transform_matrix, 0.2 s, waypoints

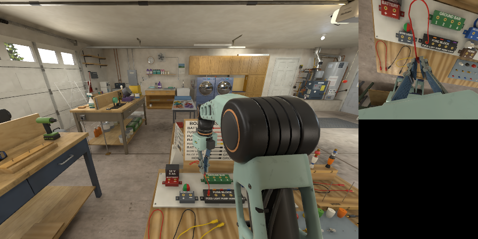R 512 22 252, -5 -3 -100, 47 -88 0, 10. Base. Camera 13 136 684, 94 1 -34, 1 -100 0
matrix: 0.882 0.468 -0.053 0.512 0.467 -0.884 -0.032 0.022 -0.062 0.004 -0.998 0.252; gripper: 0.010
base: 0.000 0.000 0.000

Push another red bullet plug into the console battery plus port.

matrix: 0.915 0.397 0.072 0.539 0.395 -0.918 0.029 0.060 0.078 0.001 -0.997 0.272; gripper: 0.000
